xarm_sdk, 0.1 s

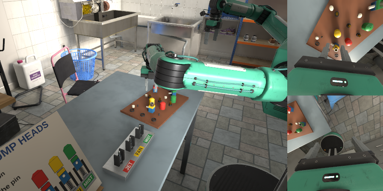R 549 -171 317, 0 0 -100, 0 -100 0, 110. L 631 283 123, 0 0 -100, -82 -57 0, 38. Camera 30 1045 642, 56 -66 -50, -75 -66 3
right.set_servo_cartesian([548.9, -171.3, 317.1, 179.9, 0.1, 0.0])
right.set_gripper_position(850)
left.set_servo_cartesian([630.9, 282.9, 123.0, -179.9, 0.2, -55.5])
left.set_gripper_position(292)

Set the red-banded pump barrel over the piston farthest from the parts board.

right.set_servo_cartesian([548.9, -171.6, 317.0, 180.0, 0.1, 0.0])
left.set_servo_cartesian([656.9, 237.3, 122.9, -180.1, -0.2, -52.0])
